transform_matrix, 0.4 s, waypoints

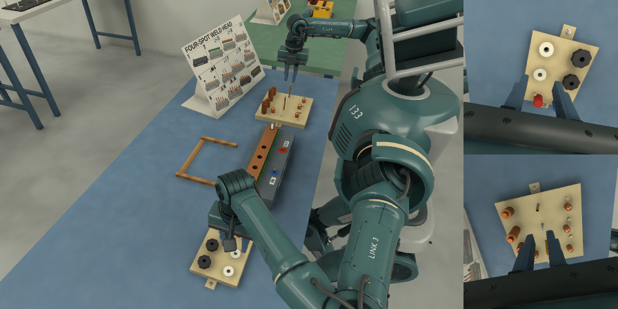R 356 -399 130, 0 -1 -100, -100 -2 0, 20. L 321 344 74, 0 0 -100, 100 1 0, 40. Base. Camera 184 723 736, 26 -69 -68, -94 -35 -1
right matrix: 0.018 -1.000 -0.004 0.356 -1.000 -0.018 -0.012 -0.399 0.012 0.004 -1.000 0.130; gripper: 0.020
left matrix: -0.008 1.000 0.001 0.321 1.000 0.008 -0.003 0.344 -0.003 0.001 -1.000 0.074; gripper: 0.040
base: 0.000 0.000 0.000

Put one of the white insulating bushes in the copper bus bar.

right matrix: 0.018 -1.000 -0.004 0.356 -1.000 -0.018 -0.011 -0.399 0.011 0.004 -1.000 0.130
left matrix: -0.008 1.000 0.001 0.320 1.000 0.008 -0.003 0.341 -0.003 0.001 -1.000 0.028
